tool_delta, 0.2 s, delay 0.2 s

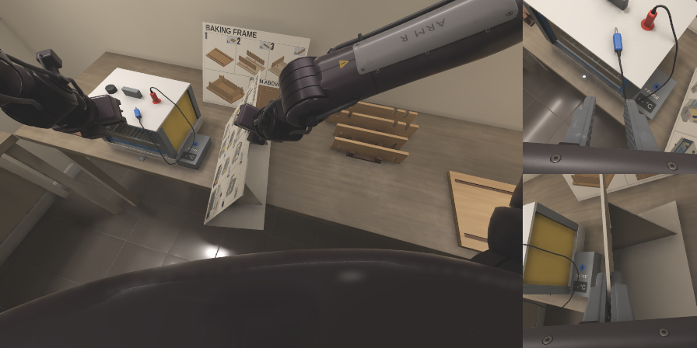R -31 428 391, -34 72 61, 87 48 -7, 3. L -355 384 360, -17 82 55, 96 0 29, 30. Base. Head -6 60. Camera 687, 0 87 49, 100 0 0

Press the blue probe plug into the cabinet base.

R523546484513488482498 L500500500500500500500 B500500500
